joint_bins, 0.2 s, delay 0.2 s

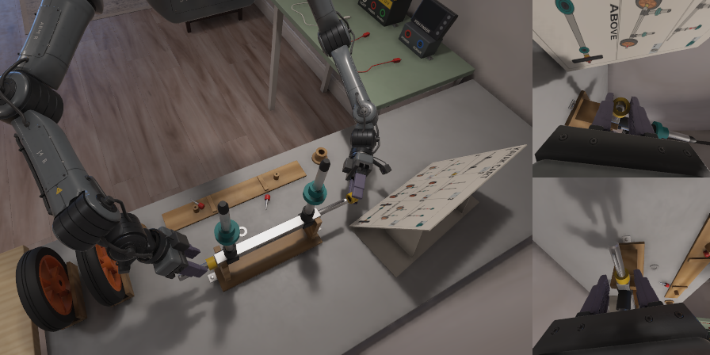R joints 58 46 -61 64 -68 4 8, 605 -301 151, 20 46 -86, -98 3 -21, 44. L joints 17 27 -26 68 -24 24 -65, 627 166 118, 72 -69 -8, 10 0 99, 29. Torso joints 574. Base. Camera 866 -291 885, -45 29 -84, 48 88 4

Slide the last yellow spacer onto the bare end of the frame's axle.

128 128 128 128 128 128 128 119 128 126 127 129 129 126 128 0 128 128 128 128
